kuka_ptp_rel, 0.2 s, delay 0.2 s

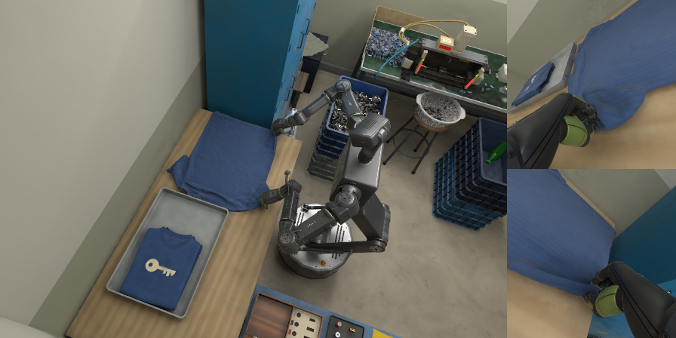R joints 94 67 -118 116 -139 50 -107, 473 -294 815, 1 -1 -100, 100 -1 1, 0, tips 17 47 120, 20 60 125, 5 57 124, -12 54 122, -28 56 110. L joints 61 48 -86 133 27 -98 101, 395 173 816, 2 1 -100, -94 -34 -2, 0, tips 17 -48 121, 27 -57 126, 4 -53 124, -13 -51 121, -28 -53 109. Torso joints 368. Base. Camera 354 1055 2490, 9 -53 -84, -95 -30 9

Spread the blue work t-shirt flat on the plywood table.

R: PTP_REL {A1 0.29, A2 0.14, A3 0.04, A4 -0.03, A5 0.44, A6 0.01, A7 -0.43}
L: PTP_REL {A1 0.13, A2 0.01, A3 0.21, A4 0.64, A5 0.29, A6 -0.64, A7 0.14}
L: SET_thumb({thumb_x -0.3, thumb_y -1.5, thumb_z 0.5})
L: SET_little({little_x -0.1, little_y 1.0, little_z 0.0})
